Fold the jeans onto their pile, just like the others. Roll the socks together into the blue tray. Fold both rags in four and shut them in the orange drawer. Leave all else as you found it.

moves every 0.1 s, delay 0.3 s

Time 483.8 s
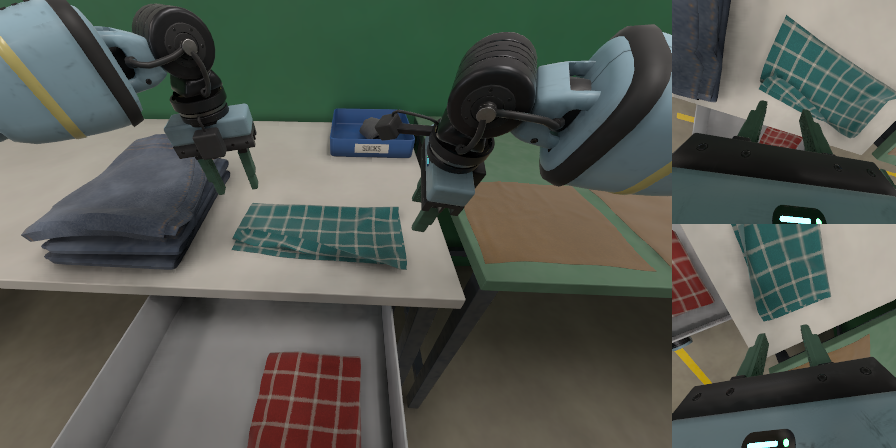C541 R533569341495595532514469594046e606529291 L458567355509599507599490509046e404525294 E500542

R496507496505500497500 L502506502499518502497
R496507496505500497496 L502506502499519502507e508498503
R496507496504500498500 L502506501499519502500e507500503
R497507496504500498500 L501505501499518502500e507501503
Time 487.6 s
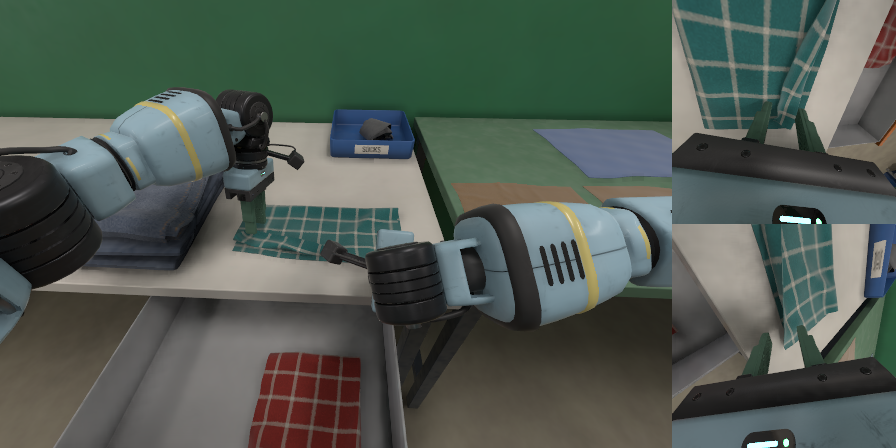C541 R522593336508571570509430570036e594541297 L460593360496598478483478404034e428540302 E500542

R501501507 L500503497498500500500
R502501507 L500500495496500501500
R503501507 L499499494495500501500
R504501508 L500499494495500501500
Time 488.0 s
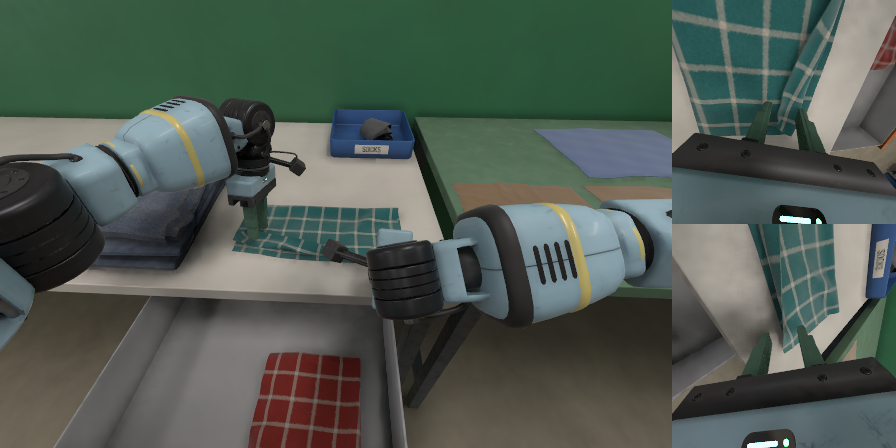C541 R523595339509571570509430571036e594542297 L460597359496597478483477404034e429542302 E500542

R504501509 L499500495496500501500
R504501509501500499500 L499500495497500501500
R505501507 L499499495496500501500
R505501507501500500496 L500498495496500500496
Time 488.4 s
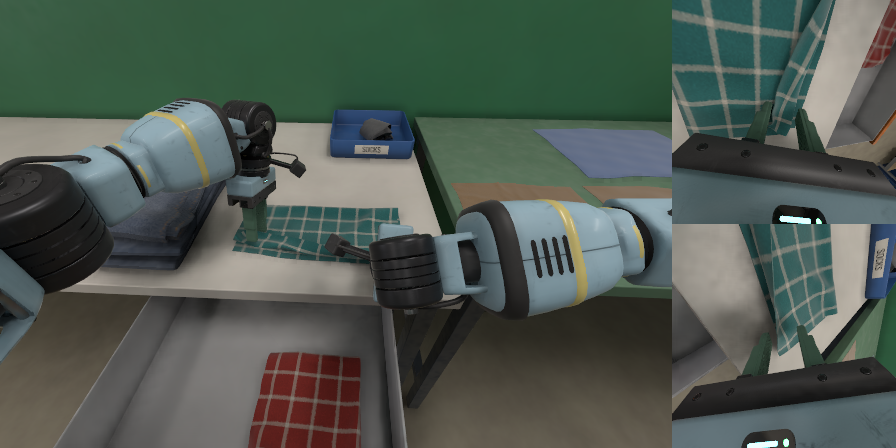C541 R524595342508571570509430571036e596542297 L460596357495596471483471406034e431542303 E500542

R503502504 L501499498498500500500
R501502500500500500496 L500500501500500500496
R499502498 L500501502
R499502497500500500496 L501501502500500500496
